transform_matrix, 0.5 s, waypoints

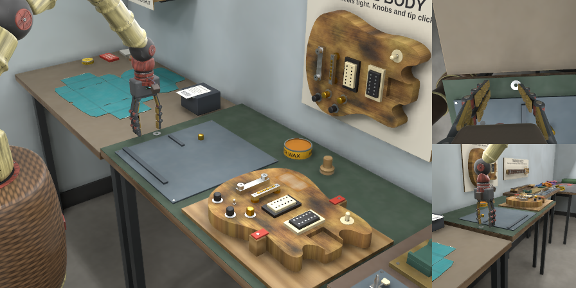R 583 394 858, -2 -1 -100, 99 15 -2, 70. Base. Camera 60 -1233 1695, 38 79 -47, 90 -44 -2
matrix: -0.145 0.989 -0.020 0.583 0.989 0.145 -0.007 0.394 -0.004 -0.021 -1.000 0.858; gripper: 0.070
base: 0.000 0.000 0.000

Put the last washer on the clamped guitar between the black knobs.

matrix: -0.145 0.989 -0.020 0.583 0.989 0.145 -0.006 0.392 -0.003 -0.021 -1.000 0.856
